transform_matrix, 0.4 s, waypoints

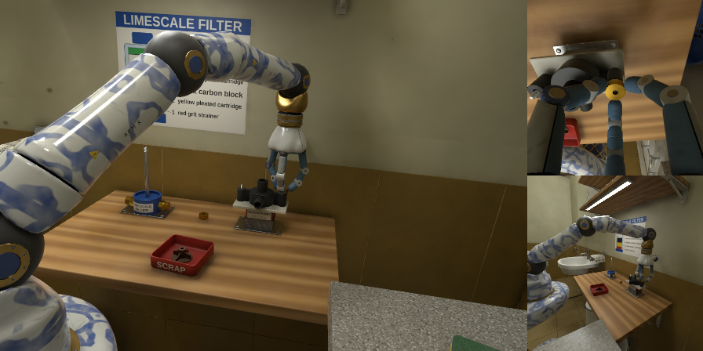R 512 -386 118, -1 0 -100, -74 -67 1, 24, tips 0 -19 147, 18 10 147, -17 10 147. Base. Camera -298 -274 414, 95 -7 -32, -5 -100 7
matrix: 0.671 -0.741 -0.014 0.512 -0.741 -0.671 0.003 -0.386 -0.012 0.009 -1.000 0.118; gripper: 0.024; thumb: 0.000 -0.019 0.147; index: 0.018 0.010 0.147; middle: -0.017 0.010 0.147
base: 0.000 0.000 0.000

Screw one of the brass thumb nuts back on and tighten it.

matrix: 0.644 -0.765 -0.010 0.513 -0.765 -0.644 0.000 -0.386 -0.006 0.008 -1.000 0.119; gripper: 0.004; thumb: 0.000 0.003 0.135; index: -0.009 -0.005 0.129; middle: 0.009 -0.005 0.129
